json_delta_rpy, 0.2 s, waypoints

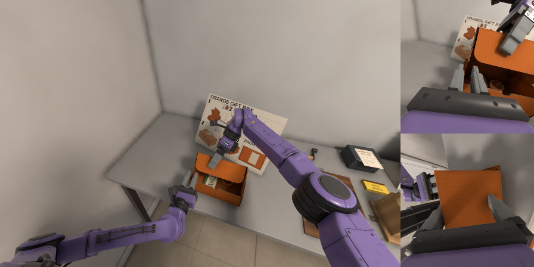R 565 59 153, -35 38 -85, 91 -9 -41, 94. L 495 140 110, 100 -7 -4, -7 -100 4, 20. Base. Camera 131 20 683, 73 17 -66, 23 -97 0

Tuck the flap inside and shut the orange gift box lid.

{"right": {"position": {"x": -6.3, "y": 0.1, "z": -13.6}, "rotation": {"roll": -0.9, "pitch": -6.9, "yaw": 0.1}}, "left": {"position": {"x": -22.0, "y": 15.2, "z": 4.8}, "rotation": {"roll": -5.7, "pitch": 0.3, "yaw": 1.5}, "grip": 0.26}, "base": {"forward": -0.1, "left": 0.0, "turn_left": 0.0}}
